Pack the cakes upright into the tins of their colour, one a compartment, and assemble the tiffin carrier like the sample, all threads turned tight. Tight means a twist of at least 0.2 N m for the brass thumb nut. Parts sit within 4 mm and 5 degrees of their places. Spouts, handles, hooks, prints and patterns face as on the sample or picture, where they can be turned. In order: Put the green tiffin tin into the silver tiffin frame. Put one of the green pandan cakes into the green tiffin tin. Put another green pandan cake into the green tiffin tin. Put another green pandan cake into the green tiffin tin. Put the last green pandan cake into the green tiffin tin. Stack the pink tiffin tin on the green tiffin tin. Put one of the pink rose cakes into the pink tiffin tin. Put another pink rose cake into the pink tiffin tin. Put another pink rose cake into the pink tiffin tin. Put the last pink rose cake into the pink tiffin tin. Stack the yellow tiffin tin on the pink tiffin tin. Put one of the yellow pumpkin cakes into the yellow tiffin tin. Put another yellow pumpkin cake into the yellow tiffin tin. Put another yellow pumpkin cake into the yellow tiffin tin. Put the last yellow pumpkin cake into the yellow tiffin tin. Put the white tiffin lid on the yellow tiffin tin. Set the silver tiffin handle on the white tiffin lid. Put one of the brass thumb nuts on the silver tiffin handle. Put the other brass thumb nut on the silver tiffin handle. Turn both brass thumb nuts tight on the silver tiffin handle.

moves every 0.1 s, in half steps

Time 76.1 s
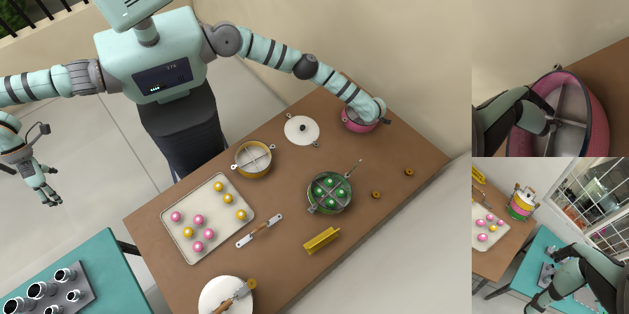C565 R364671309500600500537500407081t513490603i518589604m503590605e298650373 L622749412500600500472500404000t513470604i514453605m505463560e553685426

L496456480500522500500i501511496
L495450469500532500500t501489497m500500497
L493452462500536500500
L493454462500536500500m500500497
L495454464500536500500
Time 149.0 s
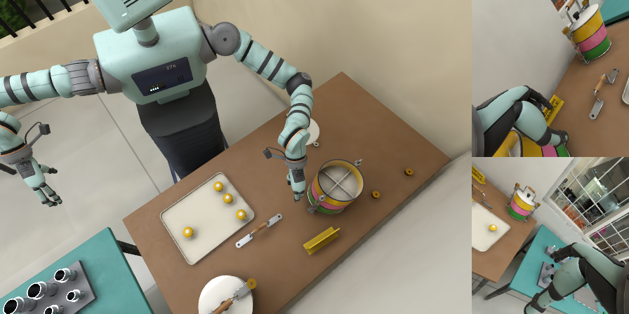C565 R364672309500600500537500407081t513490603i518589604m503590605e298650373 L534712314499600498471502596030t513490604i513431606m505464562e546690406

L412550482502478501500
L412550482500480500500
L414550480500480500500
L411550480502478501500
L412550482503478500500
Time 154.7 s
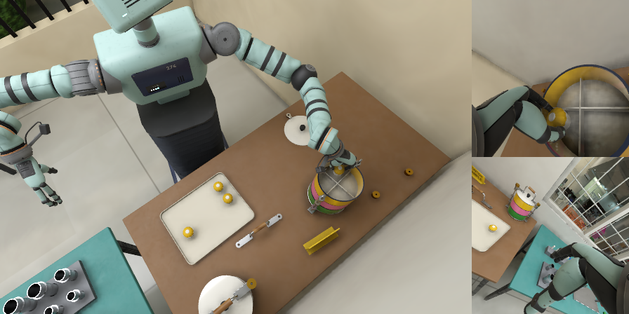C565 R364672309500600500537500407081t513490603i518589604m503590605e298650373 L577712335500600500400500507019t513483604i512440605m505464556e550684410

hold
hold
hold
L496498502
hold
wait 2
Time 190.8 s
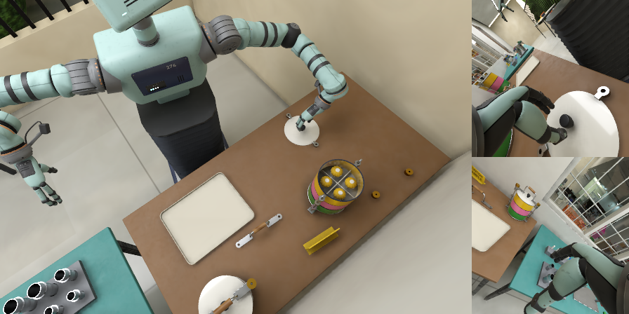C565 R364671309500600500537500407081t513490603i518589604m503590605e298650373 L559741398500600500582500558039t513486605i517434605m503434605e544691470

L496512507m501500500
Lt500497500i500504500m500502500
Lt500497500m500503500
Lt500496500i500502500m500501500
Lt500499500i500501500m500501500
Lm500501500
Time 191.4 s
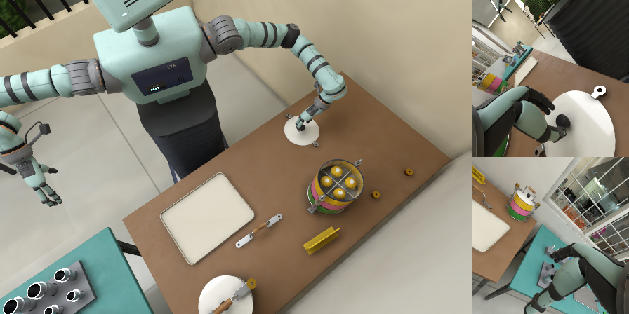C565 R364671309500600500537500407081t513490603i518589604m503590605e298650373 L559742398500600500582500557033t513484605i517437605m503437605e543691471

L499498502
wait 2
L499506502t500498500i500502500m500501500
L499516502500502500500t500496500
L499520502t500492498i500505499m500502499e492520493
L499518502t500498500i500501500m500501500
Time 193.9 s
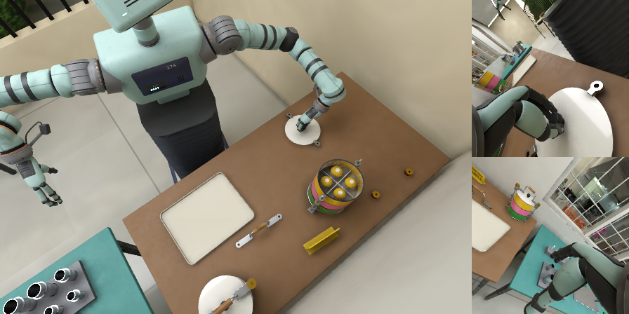C565 R364671309500600500537500407081t513490603i518589604m503590605e298650373 L559745398500600500581500558018t513478604i518447605m503448605e542695470

L503440484500480500500
L505424473500468500500t501493498i500505499m500503499
L505418470500464500500t501492498
L506418468498464499500t501491498i499506498
L508418467497462500500
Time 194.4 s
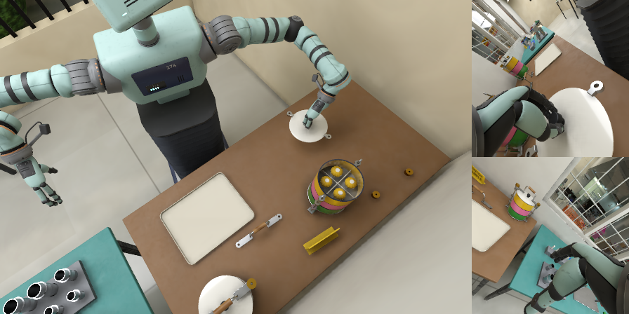C565 R364671309500600500537500407081t513490603i518589604m503590605e298650373 L561724390500600500559499580017t513478604i518448605m503449605e546684472

L506418468499462502500
L506418468500464500500t501491498e515460492
L506422466500464500500
L507428461500462500500
L510434458498462499500
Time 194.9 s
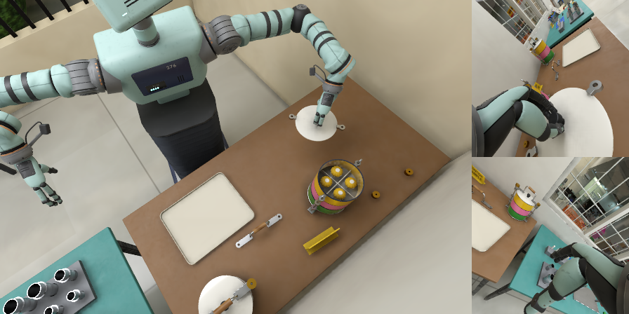C565 R364671309500600500537500407081t513490603i518589604m503590605e298650373 L564704379500600501527499596017t513478604i517448605m503449605e550671470

L510442453497462500500
L511452448499462502500
L512462441500464500500
L513470437498464499500
L514478438498466499500e508428448
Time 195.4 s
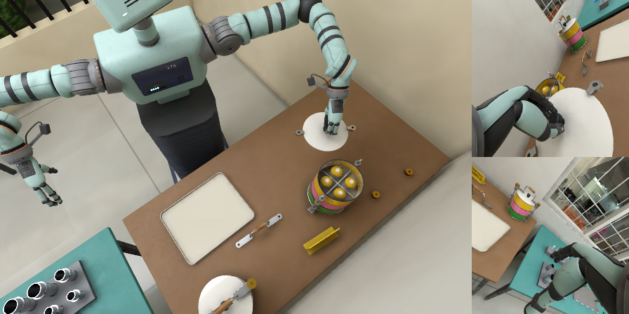C565 R364671309500600500537500407081t513490603i518589604m503590605e298650373 L567694363500600501491499600017t513478604i517448605m503449605e554653459

L515484444498468499500e511474448
L517488441498468499500
L519496429500466500500
L519498418498464499500
L517498414498464499500
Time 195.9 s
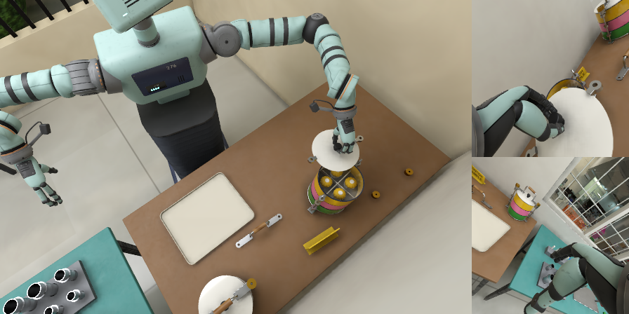C565 R364671309500600500537500407081t513490603i518589604m503590605e298650373 L573692343499600500459500591017t513478604i517448605m503449605e558659440

L516496415498464499500
L516496415500462497500
L511502427500468497500
L505510451500480497500
L503514476500488497500
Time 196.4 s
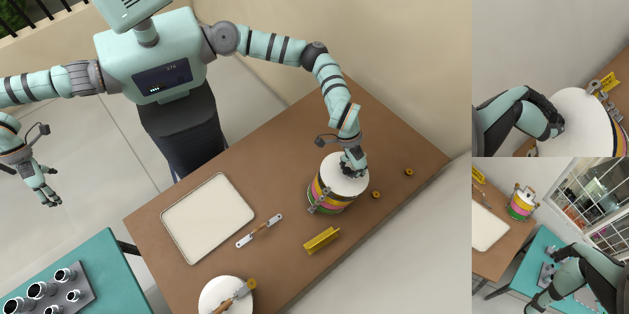C565 R364672308500600500537500407081t513490603i518589604m503590605e298650373 L576694325500600500436500577017t513478604i517448605m503449605e556666416

hold
L499500502500500500500
L499498502
Lt499491498
hold
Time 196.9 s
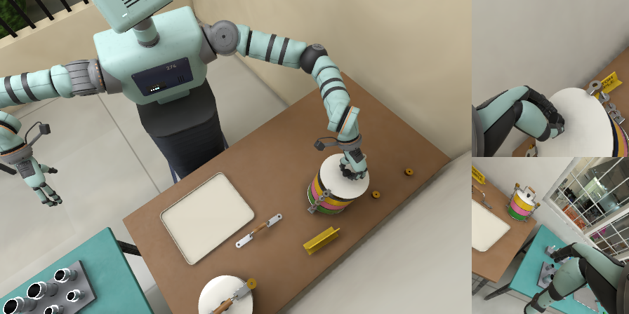C565 R364672309500600500537500407081t513490603i518589604m503590605e298650373 L577695324500600500435500576017t512478604i517448605m503449605e555666415

hold
hold
L500502503498504499500
L500508503497508497500
L500510503
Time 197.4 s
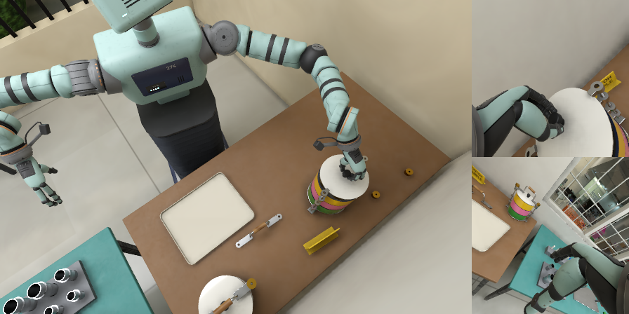C565 R364672309500600500537500407081t513490603i518589604m503590605e298650373 L577696324501600499438501578017t512478604i517448605m503449605e556667416

L500508503
L499506502
L499506502
L499506502t502491498m501502500
hold
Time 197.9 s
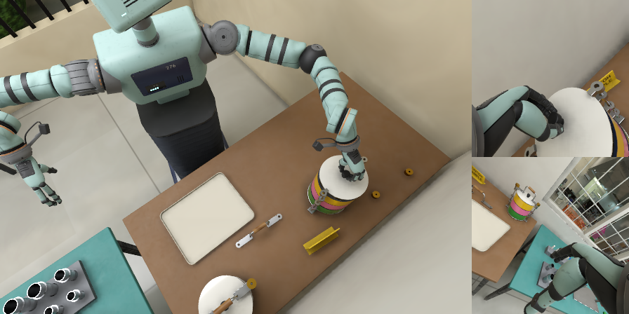C565 R363672309500600500537500407081t513490603i518589604m503590605e298650373 L576698324501600499438502578017t512478604i517448605m503448605e556668416

hold
L502496501
L500488503
L500482503500494500500
L497478503499490502500
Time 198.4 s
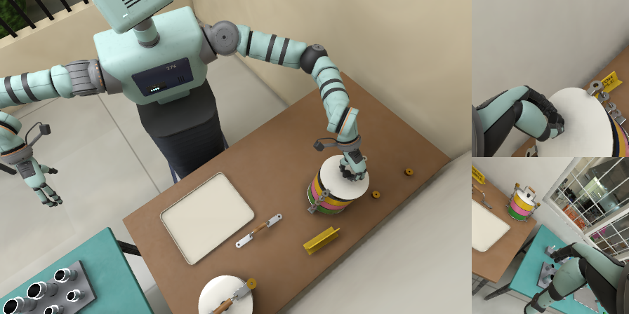C565 R364672308500600500537500407081t513490603i518589604m503590605e298650373 L577696324501600499435501576017t513478604i517448605m504448606e556667415

hold
L497492503500498500500
hold
hold
hold
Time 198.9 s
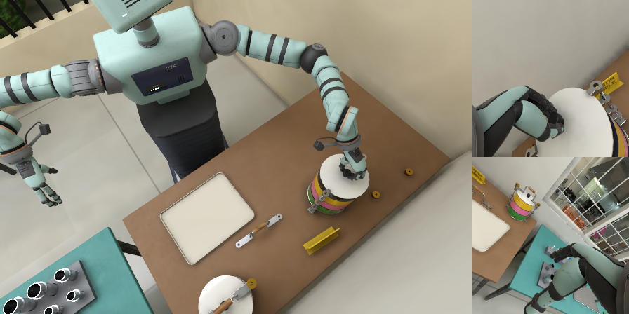C565 R364672309500600500537500407081t513490603i518589604m503590605e298650373 L577695324500600499434501575017t513478604i517448605m504448606e555667415

hold
L500502503501502498500
L502508501501504498500
L502510501
L499510502
L499508502
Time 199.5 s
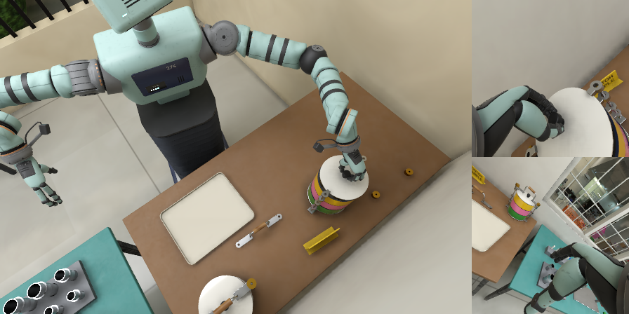C565 R364672309500600500537500407081t513490603i518589604m503590605e298650373 L577698324501600499435501576017t513478604i517448605m504448606e555668415

L500506503
Lm500504499
hold
hold
L497508503
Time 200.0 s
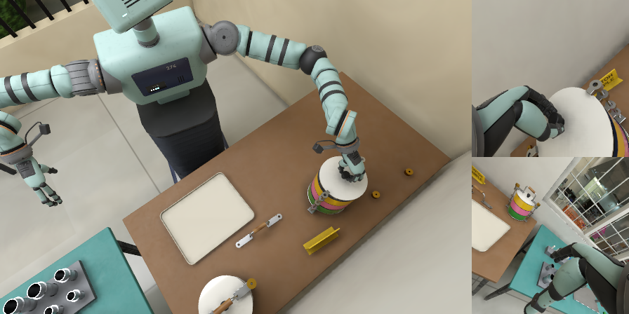C565 R364672309500600500537500407081t513490603i518589604m503590605e298650373 L577699324501600499435501576017t513478604i517448605m504448606e555669415

L497520503
L499520502
L500516503t501493498i500504499m500502498
Lt500498500i500501500m500501500
Lt500501500i500499500m500499500
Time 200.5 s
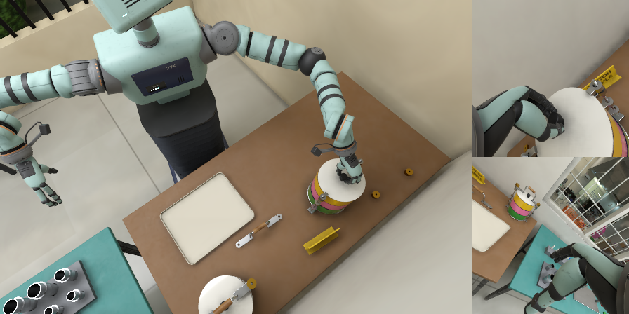C565 R364671309500600500537500407081t513490603i518589604m503590605e298650373 L577704324501600499435501576019t513479604i517447605m504448606e555671416

L499496502t500501500i500499500m500499500
Lt500502500i500498500m500498500
Lt500502500i500497500m500497500
Lt500505500i500494500m500493500
Lt500503500m500492500
Lt500501500i500496500m500494499
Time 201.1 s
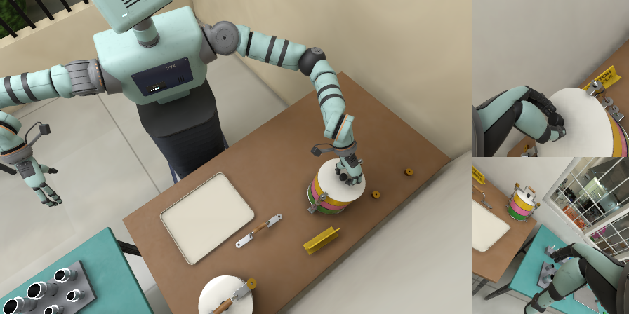C565 R364672309500600500537500407081t513490603i518589604m503590605e298650373 L577704324501600499435501576029t513483605i517441605m504441606e555671416

L499492502
L496480499500502500500
L484468494t500498500m500501500
L456460483500502500500t500494499i500502500m500502500
L433458471t500497500m500503500
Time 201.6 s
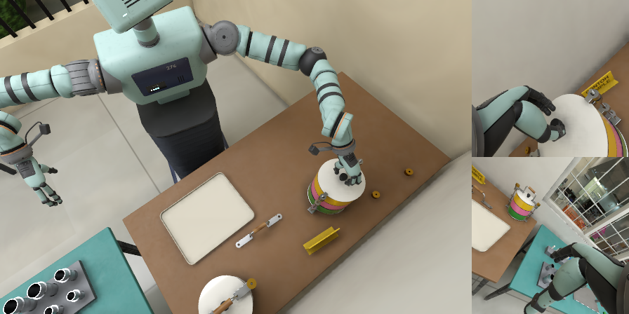C565 R364671309500600500537500407081t513490603i518589604m503590605e298650373 L572698322501600499436501577029t513481604i517440605m504439605e555669413

L421464463500504500500t500496500i500501500m500501500
L415476460t500501500i500499500
L415502460500504500500t500501500i501500500m500501500
L418526463500504500500
L424544465499504502500i500501500
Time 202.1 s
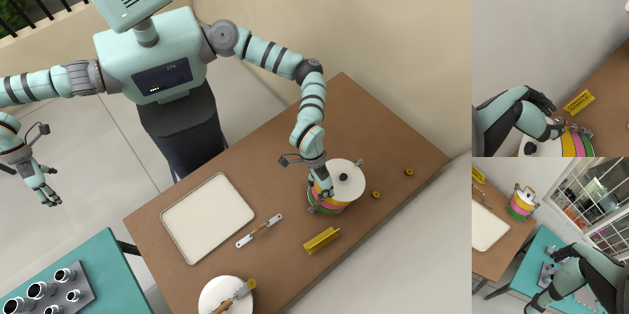C565 R364672309500600500537500407081t513490603i518589604m503590605e298650373 L549697310501600500439501579026t513480604i518441605m504441605e550670401

L428554467499504502500
L430560468502504501500
L430560468502504501500
L430558468499504502500
L431558469499504502500
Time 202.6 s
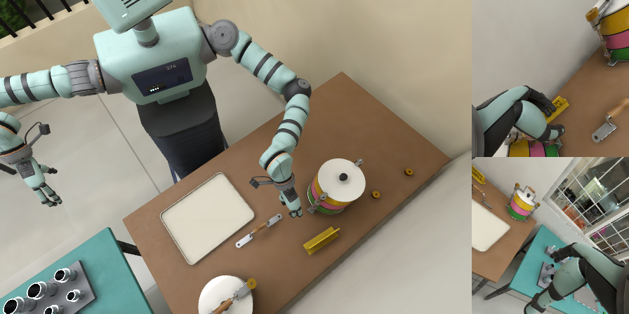C565 R364672309500600500537500407081t513490603i518589604m503590605e298650373 L529713300500600500442500581025t513480604i518442605m504442605e541679390

L431558469500504500500
L431558469500504500500
L433556471497504500500
L443552474497504500500
L467542487
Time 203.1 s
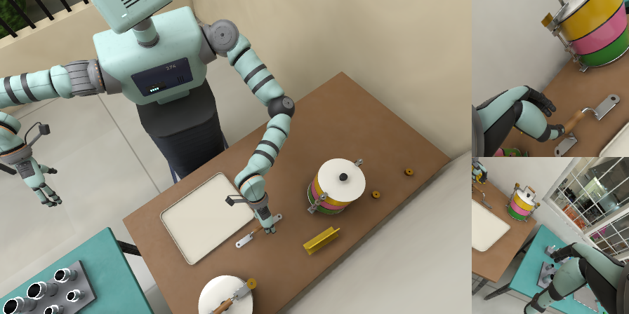C565 R364672308500600500537500407081t513490603i518589604m503590605e298650373 L511730291500600500445500583025t513480604i518442605m504442605e528688380

L487528497
L497512503
L502500504
hold
hold
hold
